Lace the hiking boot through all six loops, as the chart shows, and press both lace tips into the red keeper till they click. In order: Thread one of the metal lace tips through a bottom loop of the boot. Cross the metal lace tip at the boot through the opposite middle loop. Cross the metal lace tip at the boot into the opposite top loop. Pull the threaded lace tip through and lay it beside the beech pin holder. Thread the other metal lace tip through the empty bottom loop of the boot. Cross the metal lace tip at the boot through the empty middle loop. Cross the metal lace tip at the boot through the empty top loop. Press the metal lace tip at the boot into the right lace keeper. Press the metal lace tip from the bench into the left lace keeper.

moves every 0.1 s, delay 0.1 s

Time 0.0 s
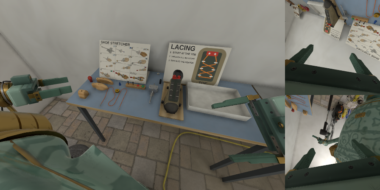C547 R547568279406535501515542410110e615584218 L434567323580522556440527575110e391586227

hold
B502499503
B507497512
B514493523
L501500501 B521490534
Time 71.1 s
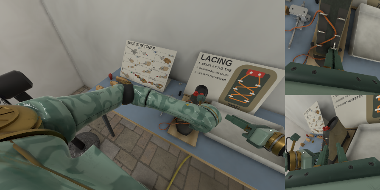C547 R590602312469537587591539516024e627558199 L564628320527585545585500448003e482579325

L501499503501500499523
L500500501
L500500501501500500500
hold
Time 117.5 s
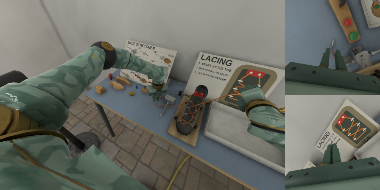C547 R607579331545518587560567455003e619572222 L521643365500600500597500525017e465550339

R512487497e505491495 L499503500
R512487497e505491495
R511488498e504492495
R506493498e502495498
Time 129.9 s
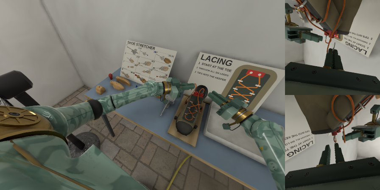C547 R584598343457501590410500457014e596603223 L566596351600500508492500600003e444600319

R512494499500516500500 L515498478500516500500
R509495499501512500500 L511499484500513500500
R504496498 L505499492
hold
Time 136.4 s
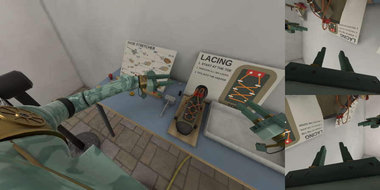C547 R599588319467501594405500467040e609597196 L536588356599500514486500599040e417594316

L500499500
hold
hold
hold
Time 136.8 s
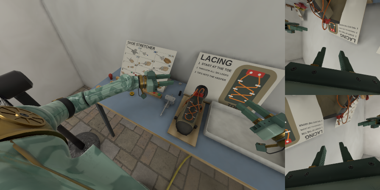C547 R599588319467501594406500467040e609597196 L536588356599500514486500599040e417594316

done
